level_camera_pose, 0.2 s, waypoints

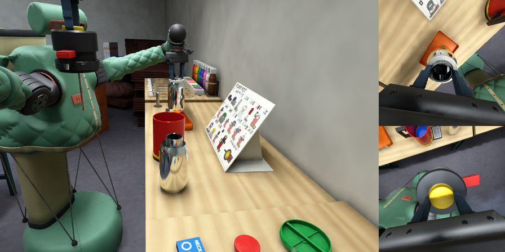R -347 -19 753, 0 100 0, 14 0 -99, 54. L -58 195 1214, 0 100 0, -79 0 -62, 52. Base. Camera 467, 2 36 93, 100 -4 0
R413495438500600500514500401054 L486549553500600500421500438052 B500500500

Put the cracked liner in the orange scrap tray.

R413495438500600500514500401045 L486552560500600500421500438047
